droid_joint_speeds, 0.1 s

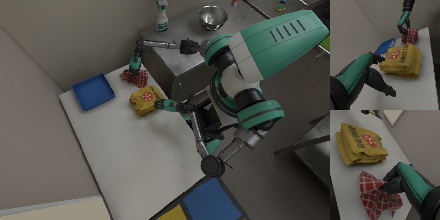R joints 22 50 -2 69 88 -81 -74, 477 -440 919, 5 7 -100, 54 83 9, 0, tips 14 36 125, 19 48 125, 4 47 126, -12 47 122, -27 56 108. L joints 65 30 -100 123 0 -59 82, 361 -107 955, 26 -28 -92, -75 54 -38, 96, tips 15 12 123, 21 -104 125, 4 -107 125, -13 -107 121, -28 -105 102. Torso joints 345. Base. Camera 533 354 1916, -16 -41 -90, -96 27 5

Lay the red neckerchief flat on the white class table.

[0.00, 0.08, 0.19, 0.14, 0.15, -0.08, 0.20, 1.00, 0.000, 0.000, 0.000, 0.000, 0.000, 0.000, 0.000, 0.000, 0.000, 0.000, 0.000, 0.000, 0.000, 0.000, 0.000, 0.00, 0.00, 0.00, 0.00, 0.00, 0.00, 0.00, 0.00, 0.000, 0.000, 0.000, 0.000, 0.000, 0.000, 0.000, 0.000, 0.000, 0.000, 0.000, 0.000, 0.000, 0.000, 0.000, 0.000, 0.000, 0.000, 0.00]
